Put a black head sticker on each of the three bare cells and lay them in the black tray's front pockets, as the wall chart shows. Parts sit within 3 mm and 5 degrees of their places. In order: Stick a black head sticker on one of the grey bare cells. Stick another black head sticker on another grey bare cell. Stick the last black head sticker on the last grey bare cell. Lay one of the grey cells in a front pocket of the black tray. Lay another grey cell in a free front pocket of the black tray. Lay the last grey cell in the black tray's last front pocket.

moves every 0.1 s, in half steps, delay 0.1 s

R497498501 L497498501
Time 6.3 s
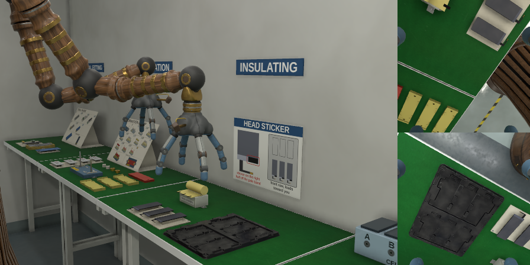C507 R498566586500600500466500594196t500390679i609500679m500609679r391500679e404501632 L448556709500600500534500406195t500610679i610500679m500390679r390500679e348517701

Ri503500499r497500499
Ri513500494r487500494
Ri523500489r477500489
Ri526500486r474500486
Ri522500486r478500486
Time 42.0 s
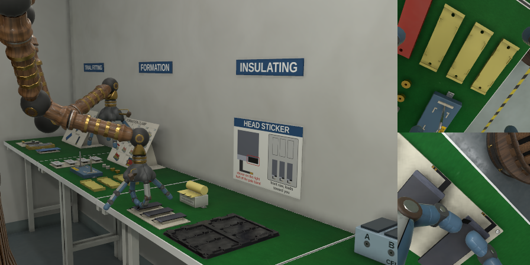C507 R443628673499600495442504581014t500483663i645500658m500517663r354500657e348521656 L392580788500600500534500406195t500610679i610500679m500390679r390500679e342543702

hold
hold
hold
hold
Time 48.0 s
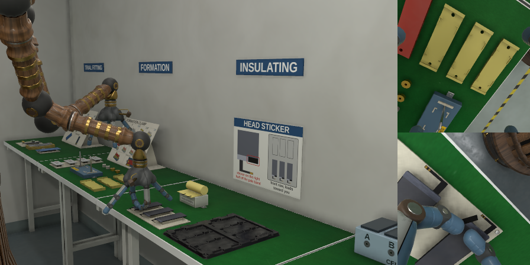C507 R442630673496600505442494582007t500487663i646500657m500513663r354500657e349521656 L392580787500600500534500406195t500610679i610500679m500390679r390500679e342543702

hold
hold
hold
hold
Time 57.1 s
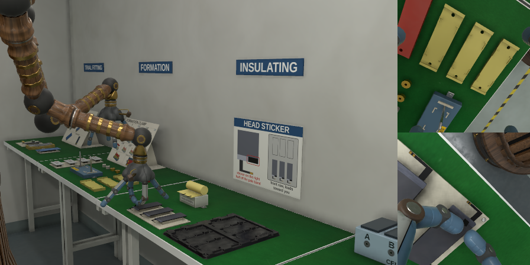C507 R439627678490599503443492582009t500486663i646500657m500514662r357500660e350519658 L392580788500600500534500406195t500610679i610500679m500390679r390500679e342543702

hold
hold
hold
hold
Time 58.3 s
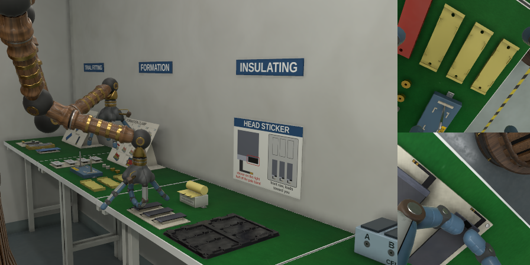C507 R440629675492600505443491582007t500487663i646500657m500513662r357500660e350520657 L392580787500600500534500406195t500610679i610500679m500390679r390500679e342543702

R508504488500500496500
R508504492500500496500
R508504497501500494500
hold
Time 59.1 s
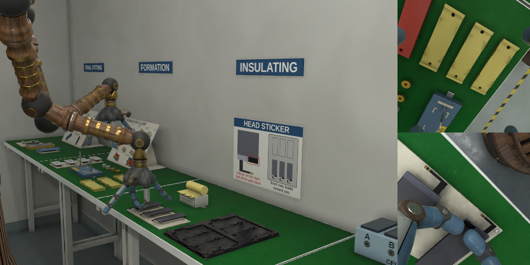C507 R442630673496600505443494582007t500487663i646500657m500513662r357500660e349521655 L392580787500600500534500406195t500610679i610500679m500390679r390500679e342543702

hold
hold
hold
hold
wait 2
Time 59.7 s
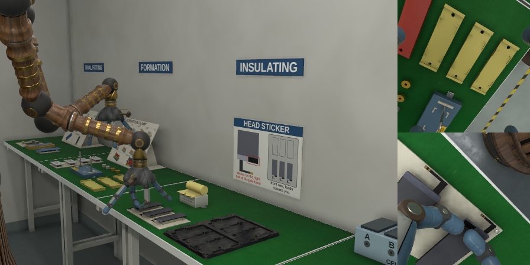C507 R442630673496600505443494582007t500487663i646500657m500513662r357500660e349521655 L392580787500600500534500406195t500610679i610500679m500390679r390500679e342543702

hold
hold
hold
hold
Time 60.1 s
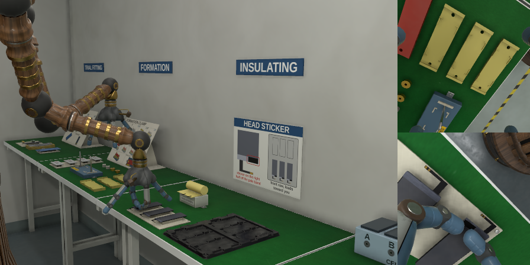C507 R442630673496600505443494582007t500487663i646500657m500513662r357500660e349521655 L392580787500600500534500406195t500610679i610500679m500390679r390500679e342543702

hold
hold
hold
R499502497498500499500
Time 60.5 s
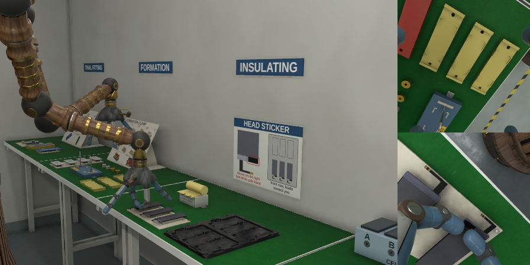C507 R442630673496600505443494582007t500487663i646500657m500513662r357500660e349521655 L392580787500600500534500406195t500610679i610500679m500390679r390500679e342543702

hold
R499502497
R498504499
R498506499
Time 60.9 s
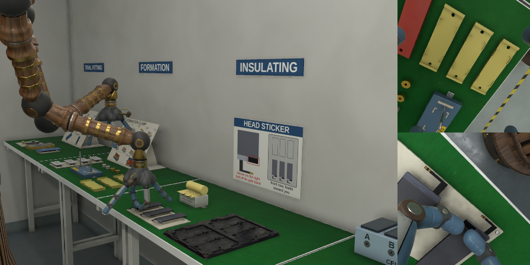C507 R442631673497600504443495582007t500487663i646500657m500513662r357500660e349522655 L392580788500600500534500406195t500610679i610500679m500390679r390500679e342543702

R499506497
Rm499501501
Rm499502502
Rm499502503
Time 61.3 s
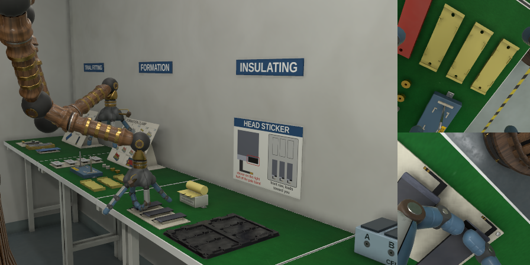C507 R442631673497600504443495582005t500487662i646500657m500512661r357500660e349522655 L392580787500600500534500406195t500610679i610500679m500390679r390500679e342543702

hold
Rt500499501
Rm499503504
Rt500496501m499507504
R500504496t500494501m499509504e507496505
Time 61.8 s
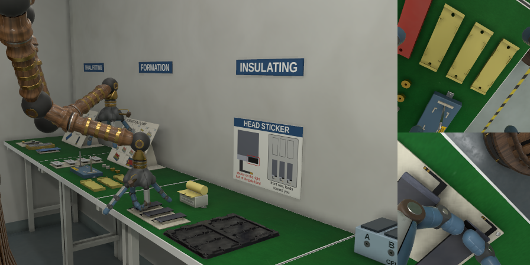C507 R442631673497600504443495582006t500486662i646500657m500512661r357500660e349522655 L392580787500600500534500406195t500610679i610500679m500390679r390500679e342543702

R502504495t500494501m499510504
R502502495t500498500m499510505
Rm499510506
R500496496
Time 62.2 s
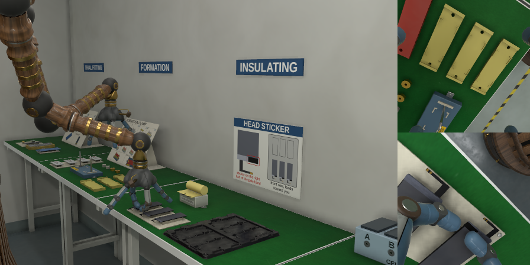C507 R443631673497600504443495582015t500482663i646500657m500516661r357500660e350521655 L392580787500600500534500406195t500610679i610500679m500390679r390500679e342543702

R499490497t500501500
R498484499m499506505
R498480499
Rm500496498
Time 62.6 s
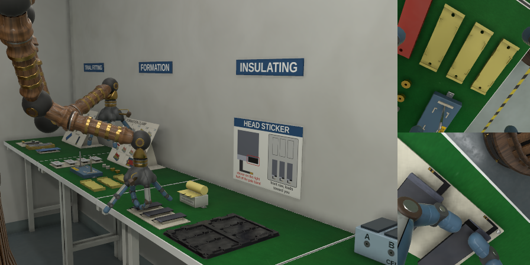C507 R443628673497600504443495582022t500483663i646500657m499524667r357500660e349521656 L392580788500600500534500406195t500610679i610500679m500390679r390500679e342543702

R499494497m501494496
Rm501494496
hold
Rt500502500m500496499r497500497
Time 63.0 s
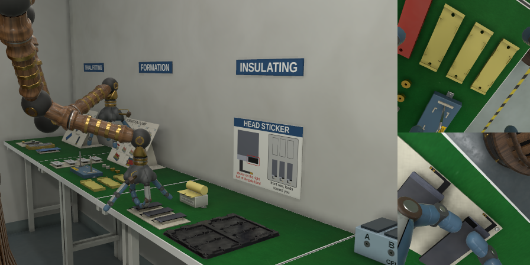C507 R443628673497600504443495582016t500483663i646500657m500518663r357500660e349521656 L392580787500600500534500406195t500610679i610500679m500390679r390500679e342543702

R499494497500506500500t500503498i498500502m500494496r498500498
R499490497502514501500t500502500i500500501m500498500r497500497
R503484499504524502500t500503498i498500502m500495497r498500498
R506482501504532502500t500507495i495500505m500490493r501500501e509476530
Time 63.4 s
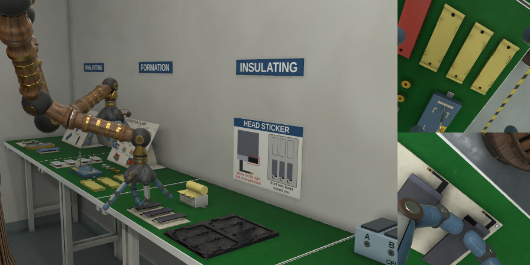C507 R443626673496600506452493587009t500486662i646500658m500514662r358500661e349519658 L392580787500600500534500406195t500610679i610500679m500390679r390500679e342543702

R512484503504536502500t500500501i500500499m500501501r495500496e516474533
R515486506504536502500r495500496e522476529
R518490508504536502500i504500496e525476527
R520490509504536502500
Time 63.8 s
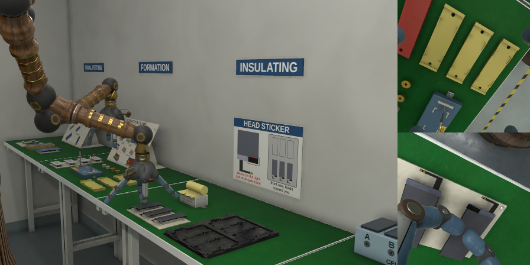C507 R447623674497600509477490597008t500486663i645500658m500514662r355500659e352513664 L392580788500600500534500406195t500610679i610500679m500390679r390500679e342543702

R522490510504536502500
R521492507504536502500
R520492509505536502500
R520492509505536502500e529476524
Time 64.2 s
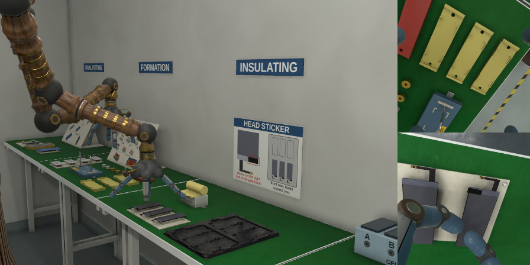C507 R452621677498599513505487599010t500486663i646500657m500515662r354500658e358509669 L392580788500600500534500406195t500610679i610500679m500390679r390500679e342543702

R522494510504536502500e529474524
R524494511504536502500e529476519
R527494514504536500500e528478517
R533496515503536497500e527478514
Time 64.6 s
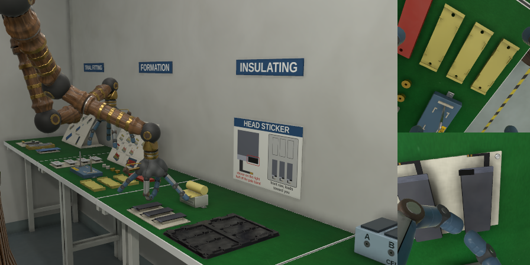C507 R458620680501599516532484593010t500486663i646500657m500515662r354500658e364504674 L392580788500600500534500406195t500610679i610500679m500390679r390500679e342543702

R534496517504536495500e527478514
R535496515504536495500
R533498519503536497500
R536498518503536497500
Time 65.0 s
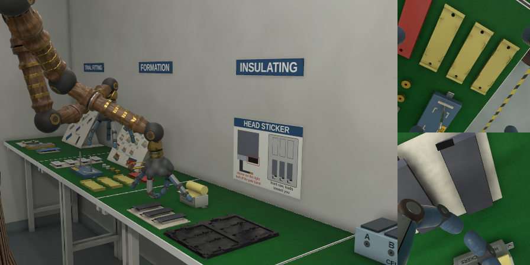C507 R466620684508598518557481580010t500486663i646500657m500515662r354500658e369499677 L392580788500600500534500406195t500610679i610500679m500390679r390500679e342543702

R536498518504536495500
R537498516504536495500
R534498517504536495500e533480510
R534498517503536497500
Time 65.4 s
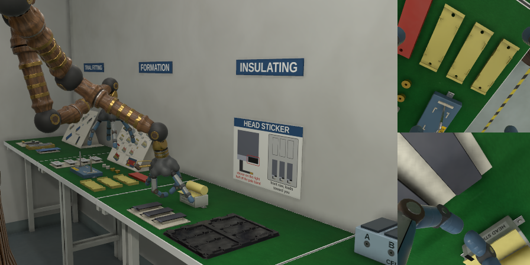C507 R474620689516597517576477561010t500486663i646500657m500515662r354500658e375495679 L392580788500600500534500406195t500610679i610500679m500390679r390500679e342543702

R535498520503536497500
R536500518504536495500
R534498517504534495500
R530498516503532497500
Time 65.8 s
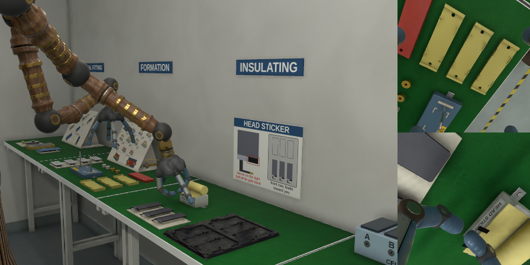C507 R482621693522596515589474538010t500486663i646500657m500515662r354500658e382492679 L392580788500600500534500406195t500610679i610500679m500390679r390500679e342543702

R523500512502524496500
R515504506501514498500e524496495
R509510504501506498500e523502493
R506512501
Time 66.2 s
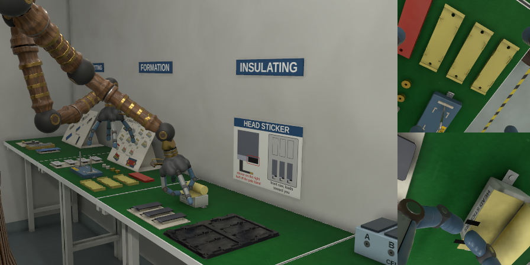C507 R487622696525596512593473526010t500486663i646500657m500515662r354500658e386491679 L392580788500600500534500406195t500610679i610500679m500390679r390500679e342543702

R500508500
hold
hold
hold
R501498498
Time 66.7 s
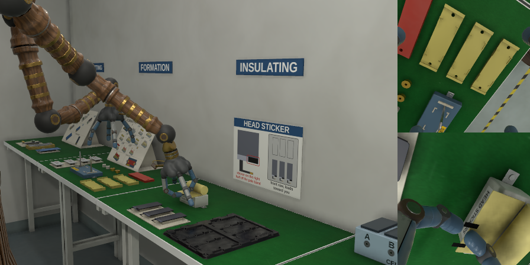C507 R487623696525596512593472526010t500486663i646500657m500515662r354500658e387492678 L392580788500600500534500406195t500610679i610500679m500390679r390500679e342543702

R503498499
R503496499
hold
R501496498
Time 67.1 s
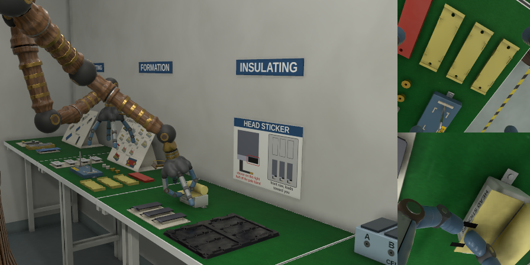C507 R488623696525596512593473526010t500486663i646500657m500515662r354500658e387492678 L392580788500600500534500406195t500610679i610500679m500390679r390500679e342543702

R501496498
hold
R499496497
hold
R499494497t500503500m500498500
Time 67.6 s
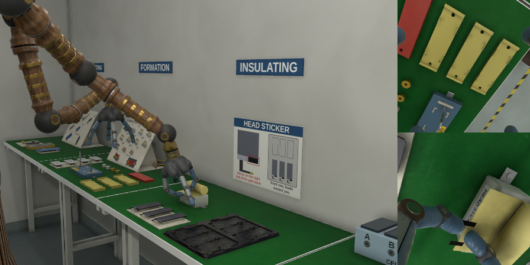C507 R488622696525596512593472526010t500486663i646500657m500515662r354500658e387491678 L392580788500600500534500406195t500610679i610500679m500390679r390500679e342543702

R499492497502500501500t500505500m500496501
R499492497503500503500t500505500m500495500
R501490498503498508500t500505500m500495500
R503488499503498512500t500504500m500494500
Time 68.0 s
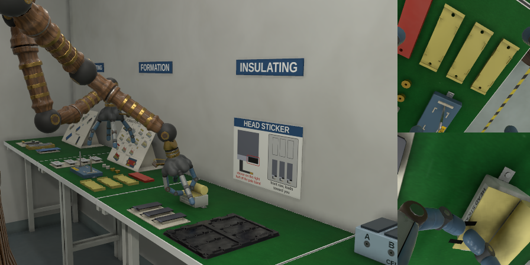C507 R488621696523596514593474526001t500490663i646500657m500511663r354500658e389490678 L392580788500600500534500406195t500610679i610500679m500390679r390500679e342543702

R503486499504498519500t500501499m500498499
R504484500504498526500t500503497i496500504m500495496r503500503
R505484498503498528500t500503498i494500505m500496497r506500505
R503486497500498524500i493500506r506500505
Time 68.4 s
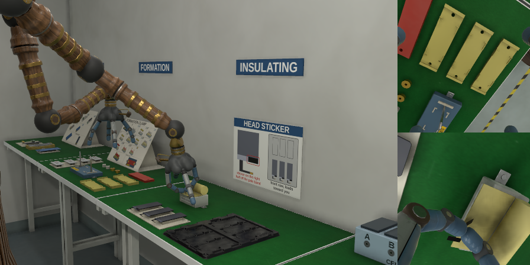C507 R489618697508598516596488527000t500492663i645500659m500508662r355500659e400487676 L392580788500600500534500406195t500610679i610500679m500390679r390500679e342543702

R494484493500492515500i492500506r505500504
R486484487499484506500i493500505r505500504e514490498
R474492480499474502500i493500505r505500504e498496504
R467498475500466500500r505500503
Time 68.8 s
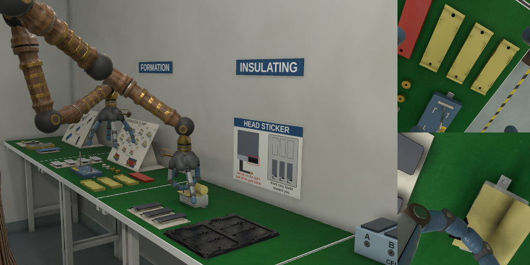C507 R487616695498599516594497535000t500493663i635500666m500509663r362500664e403485676 L393580787500600500534500406195t500610679i610500679m500390679r390500679e341543702

R464504469500464500500r503500502
R464506469500464500500t500502498m500497497r502500501
R464506469499464502500r502500501
R465504469499464502500e485508500
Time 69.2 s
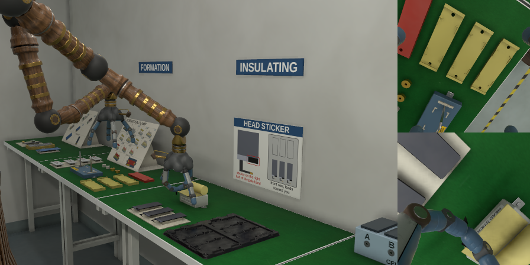C507 R479617689494599515580496559000t500493663i632500668m500509663r366500667e397488677 L392580788500600500534500406195t500610679i610500679m500390679r390500679e342543702

R465504469500464500500r502500501e484506502
R463504470500464500500t500501499
R463504470499464502500
R464504467499464502500
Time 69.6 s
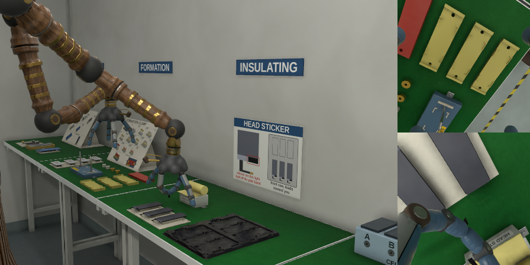C507 R471618683490599512561496579000t500493663i632500668m500509663r369500668e391490678 L392580788500600500534500406195t500610679i610500679m500390679r390500679e342543702

R464506469500464500500m500498498
R464506469500464500500
R466506472499464502500e480514496
R469504475499464502500e485514495
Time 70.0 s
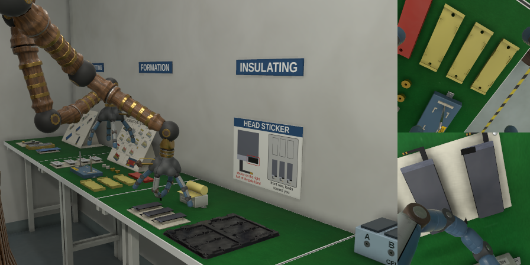C507 R464620677487599509537497593000t500493663i632500668m500509662r369500668e385493677 L392580787500600500534500406195t500610679i610500679m500390679r390500679e342543702

R475504478500464500500e483516495
R479504482502464501500e486518492
R482504486502464501500e489518491
R484504486500464500500e489518491
